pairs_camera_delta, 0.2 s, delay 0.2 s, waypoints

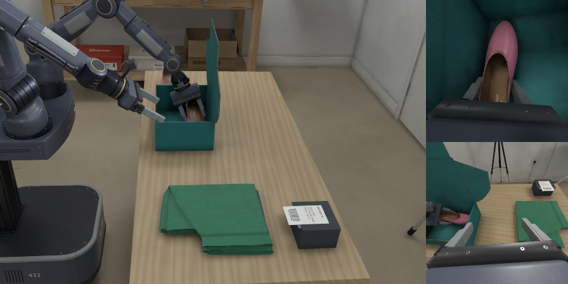R -170 -101 1383, 77 41 50, 24 54 -81, 110. L -71 -99 1774, 36 88 31, -93 34 11, 62. Base. Camera 926, 5 -84 -54

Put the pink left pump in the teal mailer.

R: position x=+0 y=+0 z=+0 rotation rx=+0.4 ry=-0.3 rz=-0.1 | L: position x=-1 y=+4 z=+2 rotation rx=-0.2 ry=+0.1 rz=-0.1 grip=+17 | base forward=-1 left=+1 turn_left=-0.1
